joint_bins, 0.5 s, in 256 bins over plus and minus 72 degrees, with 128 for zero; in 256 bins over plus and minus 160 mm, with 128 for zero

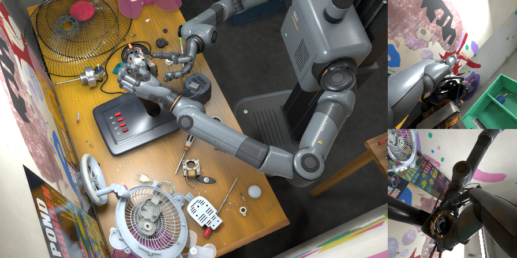R joints 26 29 -25 110 -117 5 75, 596 24 349, 96 12 23, -19 94 29, 94, tips 17 -9 123, 28 99 126, 6 103 124, -13 41 66. L joints 70 69 -59 93 -139 -7 -50, 669 39 412, 16 -99 1, -95 -16 -27, 0, tips 67 -95 79, 27 -81 104, 6 -85 111, -16 -79 105. Torso joints 554. Base. Camera 676 656 1384, -12 -36 -93, -98 22 4

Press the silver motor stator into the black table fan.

189 187 68 116 124 84 203 238 128 130 129 128 126 128 128 127 128 128 128 128 128 128 128 128 128 128 128 0 128 128 128 128 128 128 128 128 128 128 128 128 127 128 128 128
